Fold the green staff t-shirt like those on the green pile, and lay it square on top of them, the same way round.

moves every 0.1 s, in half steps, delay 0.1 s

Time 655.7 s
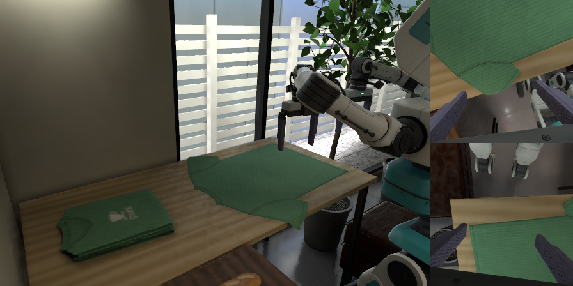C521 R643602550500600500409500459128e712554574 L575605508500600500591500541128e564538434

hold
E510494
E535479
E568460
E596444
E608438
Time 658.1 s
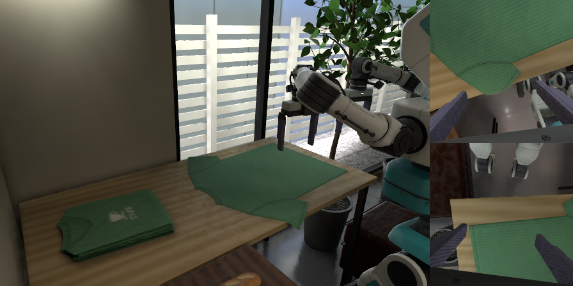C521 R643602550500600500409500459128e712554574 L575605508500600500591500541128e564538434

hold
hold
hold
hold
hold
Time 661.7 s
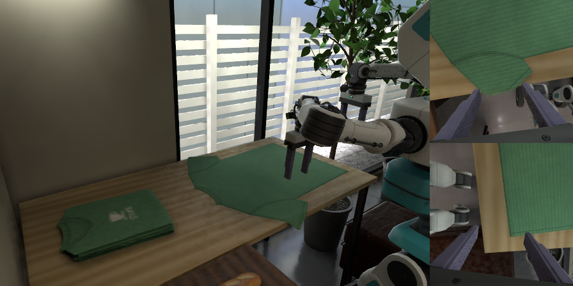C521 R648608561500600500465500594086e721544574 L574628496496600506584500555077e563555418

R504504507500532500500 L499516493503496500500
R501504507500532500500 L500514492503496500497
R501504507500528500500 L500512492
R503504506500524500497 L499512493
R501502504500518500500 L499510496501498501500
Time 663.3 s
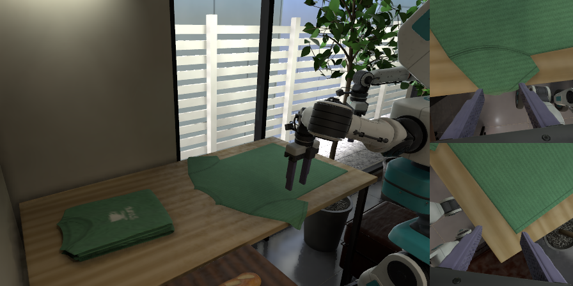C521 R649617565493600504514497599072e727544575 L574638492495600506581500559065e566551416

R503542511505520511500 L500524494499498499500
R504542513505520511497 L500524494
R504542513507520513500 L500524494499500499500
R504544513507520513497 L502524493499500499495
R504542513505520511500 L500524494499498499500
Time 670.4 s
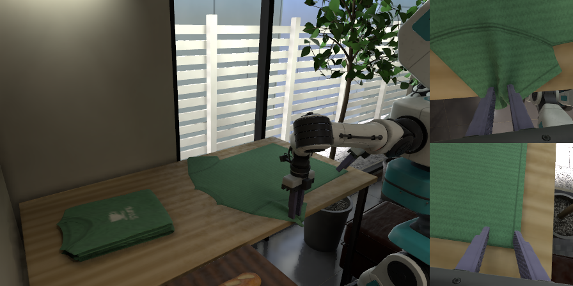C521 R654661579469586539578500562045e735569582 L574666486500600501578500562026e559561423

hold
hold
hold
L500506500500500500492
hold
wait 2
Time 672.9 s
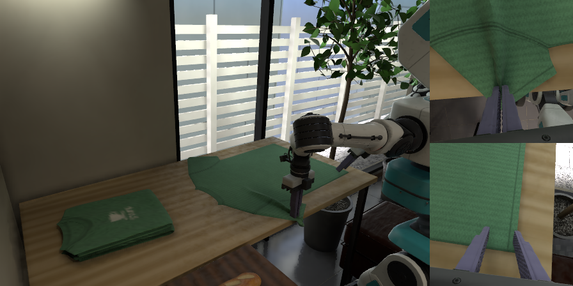C521 R654661579469586539578500562045e735569582 L574666486500600500578500562004e559561423

R499520501
R499520501
R500516500
R501514499500500500497
R501512499500500500496 L500506500
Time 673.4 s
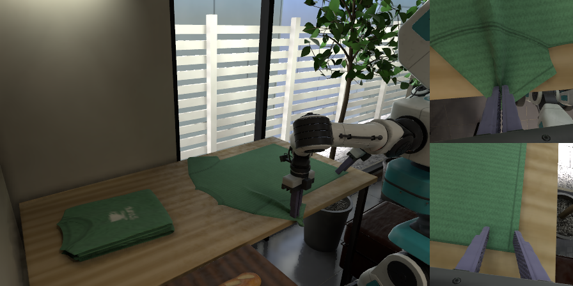C521 R654664579468586540578500562045e734571582 L574666486500600500578500562004e559561423

R501510499497500500509
hold
R501508499
hold
hold
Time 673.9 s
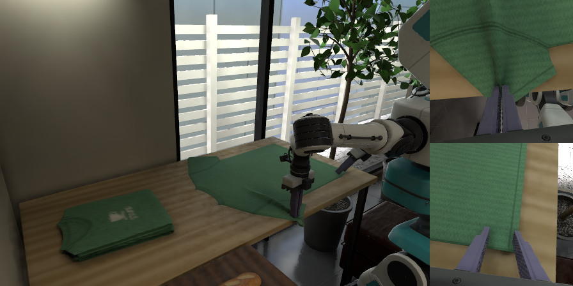C521 R653664579468586540578500563044e734572582 L574666486500600500578500562004e559562423

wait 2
R503506500
hold
R500508500499502499490
R499508499499502499490
R496506496499500499490
R494506494
R496508496499500499490
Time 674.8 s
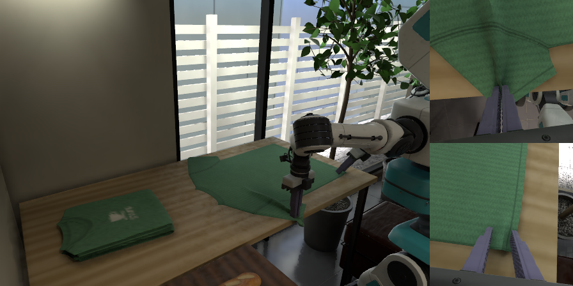C521 R653664578469586540578500562034e733572582 L574666486500600500578500562004e559562423

R494508494
R496508493499500501490
R496508493
R494508494
R494508494499500499490
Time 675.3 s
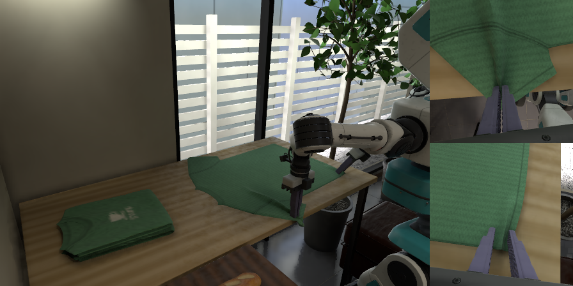C521 R652664577468586540578500562024e732572582 L574666486500600500578500562004e559562423

R494508494499500499490
R497508494497500500493
R499508496497500500493
hold
hold
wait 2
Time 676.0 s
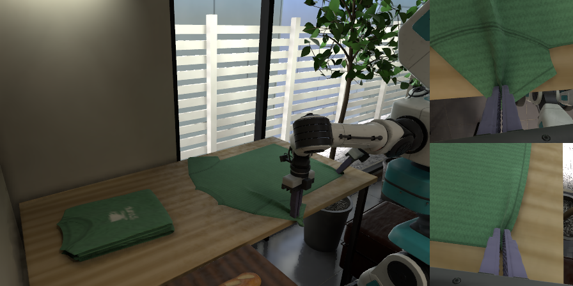C521 R651664577468586540578500562006e731573582 L574666486500600500578500562004e559562423

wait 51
R501506499 L500500500
R501504499497500497500 L500494500
R501500499 L500486500
R501496499 L497478500
R500490500496500499495 L497472503501500501500
R497486503 L497470506
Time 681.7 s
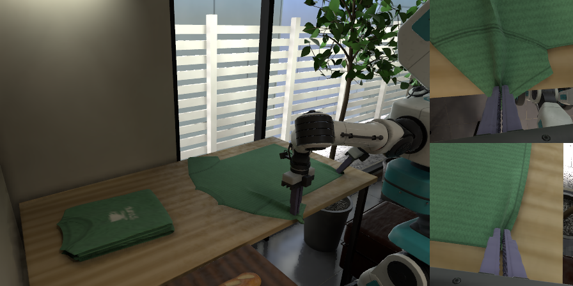C521 R651664576469587539578500562006e731572582 L574662487500600500578500562004e560560422

R496484504497500497500 L494466508
R497484506497500497500 L491460511
R496482507497500497500 L487458515501500501500
R493482510497500497500 L484458518
R491482511497500497500 L481458521501500501500
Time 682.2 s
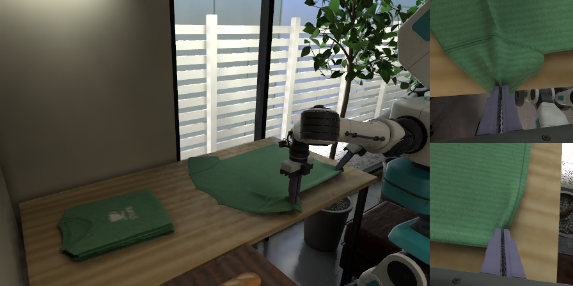C521 R649659578471589536578500562004e731568582 L572651490499600501578500562004e562556420

R490482513497500497500 L478460526
R488484514497500497500 L477462531501500501500
R488486514497500497500 L475464532
R487486515496500499500e494484497 L472466535501500501500
R486486517496500499500 L471470536
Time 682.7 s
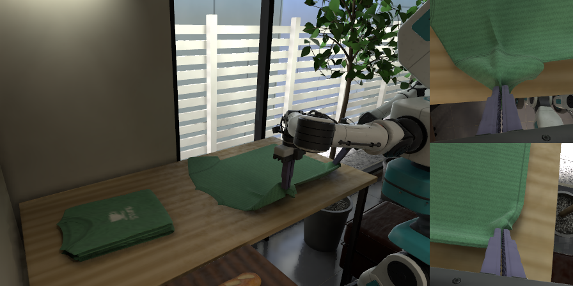C521 R646654582474591533578500562004e730565581 L565640498498600502578500562004e560561422

R487488518497500497500 L468474539501500501500
R485490520497500497500 L467476540
R485490520497500497500 L465480542503500503500
R484492521497500497500 L464484543
R484494521497500497500 L464486546e490566562
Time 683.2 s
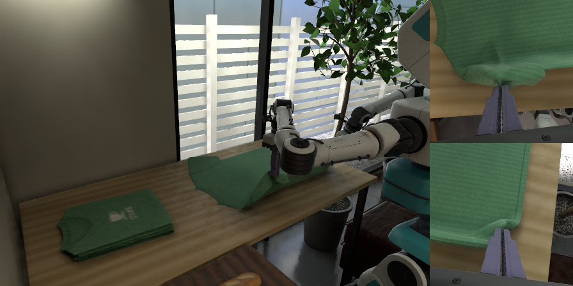C521 R642651587476592530578500563004e728563581 L556633509497600504578500562004e554580431

R484496521496500499500 L464488546e492536558
R483496522496500499500 L464492546501500504500e493514548
R483498522497500497500 L462496547e494500542
R484500521497500497500 L462502547503500503500e495498541
R484502521 L462504547
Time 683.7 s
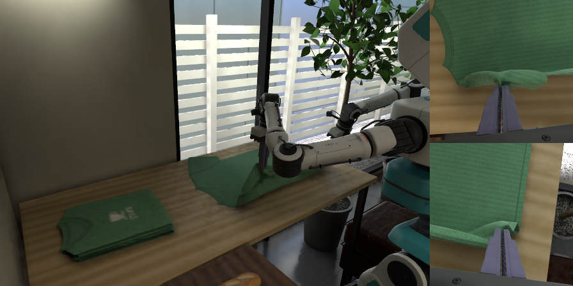C521 R638650593479594527578500563004e724564580 L546631522496600504578500562004e552590447

R483502519499500499500 L464508546504500501500
R484504521497500497500 L464512543
R484506521497500497500 L464516543503500503500
R484508518496500499500 L467518543
R485508520497500497500 L468522542503498503500
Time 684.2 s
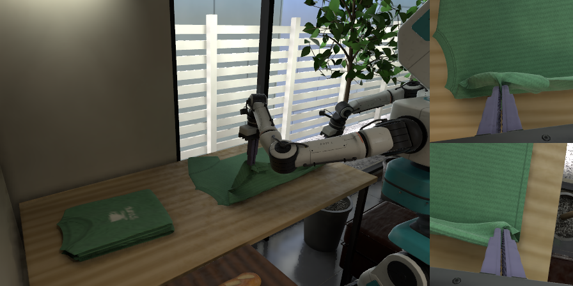C521 R633651598481595524578500563004e719566579 L536634534495600506578500562004e552593459

R487510518497500497500 L470526538
R487512515 L470530535503500503500
R487512515497500497500 L471530533
R490512515 L477534531503500503500
R490514513497500497500 L478538526
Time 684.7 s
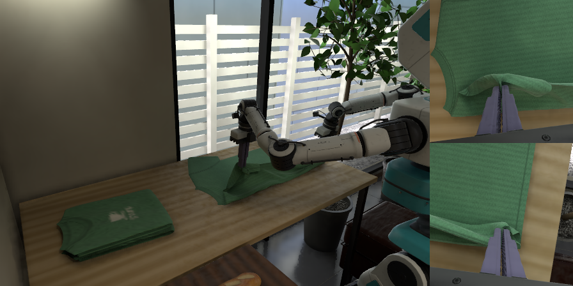C521 R629654603483596521578500563004e713570578 L528642544494600508578500563004e554595469

R491516511497502497500 L481538524503500503500
R493516510497500497500 L483536522
R494514508499500499500 L486536517
R494514506497500500500 L490534513503500503500
R497514503 L494532508
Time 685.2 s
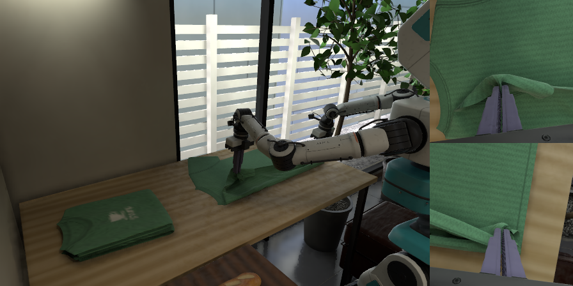C521 R627658606486597518578500562004e708574576 L524652550493599509578500562004e556598475

R499512504499500499500 L494530506
R499510504497500497500 L494528506
R499510501 L496524504
R500508500 L499520501501500501500
R500508500499500499500 L500518500
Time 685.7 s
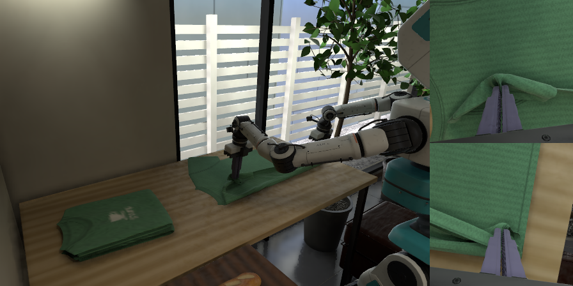C521 R627661606487598516578500562004e706577575 L522660552492599510578500562004e558601476

R500508500 L500514500
L499512501
hold
L500504500
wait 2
R500500500 L503498497
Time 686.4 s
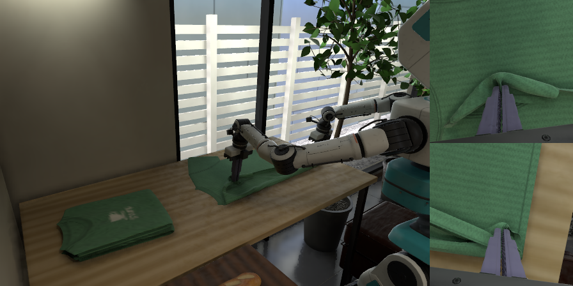C521 R627662606487598516578500563004e705578575 L522663552492599511578500562004e558602476

R501496499499500499500 L504492493
R503492497 L509484489499500499500
R504488496499500499500 L512478486497500497500
R507486493497500497500 L513472482
R509484492 L515468480496500499500
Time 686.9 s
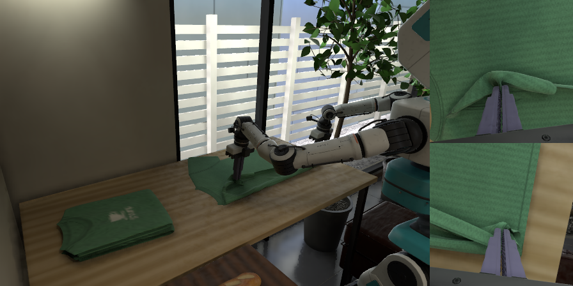C521 R628660606488598515578500563004e705577575 L524659549493599509578500562004e557601474

R509482489497500497500 L519468479494500497500
R509484489497500497500 L520466478496500496500
R509486489497500497500 L519468476496500496500
R510486487497502497500 L519472476496500496500
R510486487497502497500 L520476475496500496500
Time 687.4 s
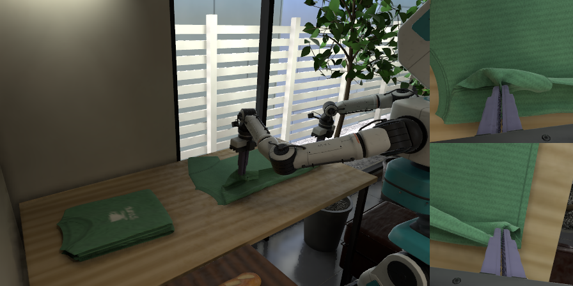C521 R630656602491599512578500562004e707574576 L529650543495600506578500563004e555599469

R512488486496500496500 L522476474496500496500
R513488485494500497500 L523476469494500494500
R516488482494500497500 L526478467492500494500
R517490478496500496500 L529478464492500494500e493484479
R517490478494500494500 L530478465493500496500e491474473
